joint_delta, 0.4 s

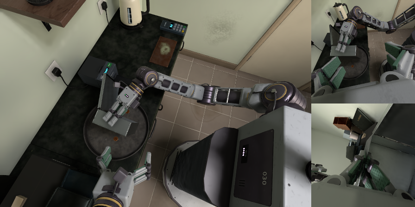R joints 31 17 -18 105 -108 67 49, 637 -8 250, 36 88 -30, -2 -31 -95, 2. L joints 56 50 -30 116 -73 82 -17, 499 102 363, 7 -78 -62, -98 -18 11, 112. Torso joints 357. Camera 434 134 883, 8 -39 -92, -95 -32 6

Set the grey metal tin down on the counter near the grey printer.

R553596490525507631497498
